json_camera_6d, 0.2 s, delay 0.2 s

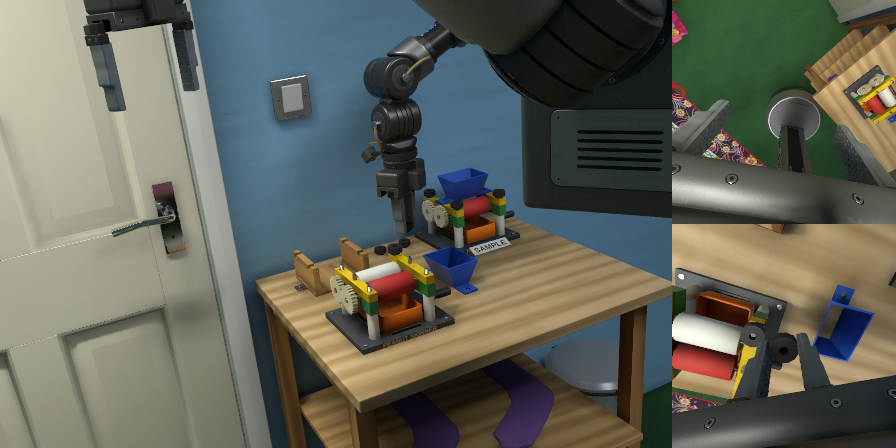R 137 0 1292, 12 93 34, 57 -35 74, 27. L -216 -160 784, 12 93 34, 52 -35 78, 110. Base. Camera 611, -12 -93 -34
{"right": {"position": [0.137, 0.000, 1.292], "rotation": [-0.811, -0.107, 0.576, 0.573, -0.348, 0.742], "gripper": 0.027}, "left": {"position": [-0.216, -0.160, 0.784], "rotation": [-0.845, -0.087, 0.528, 0.523, -0.350, 0.778], "gripper": 0.110}, "base": [0.000, 0.000, 0.000]}

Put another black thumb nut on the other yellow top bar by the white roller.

{"right": {"position": [0.063, 0.018, 1.257], "rotation": [-0.947, 0.002, 0.321, 0.298, -0.362, 0.883], "gripper": 0.018}, "left": {"position": [-0.216, -0.160, 0.784], "rotation": [-0.844, -0.087, 0.528, 0.523, -0.350, 0.777], "gripper": 0.110}, "base": [0.000, 0.000, 0.000]}
